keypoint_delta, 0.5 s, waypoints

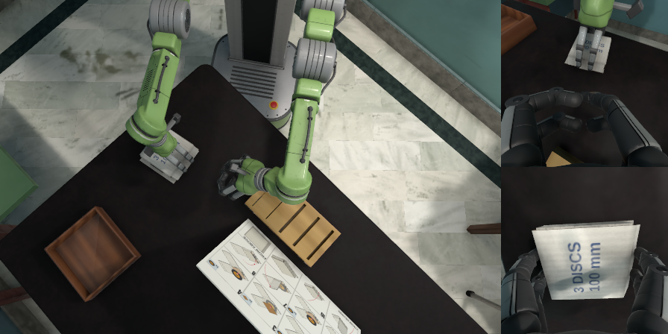R -251 1083 268, -2 100 0, 81 1 -58, 126, tips 19 -71 146, 18 79 142, -18 80 142, -18 -67 149. L -69 1000 182, -69 68 24, 32 0 95, 0, tips 0 0 147, 18 -11 108, -18 -11 108, -18 11 108. Base. Camera 1951, 1 98 19, 100 -1 0

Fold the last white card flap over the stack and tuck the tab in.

R501504499503497499492503507t500500500i500496502m500496502r500504501 L500501499499499501499500501t500500500i500499500m500500501r500500500 B500500500
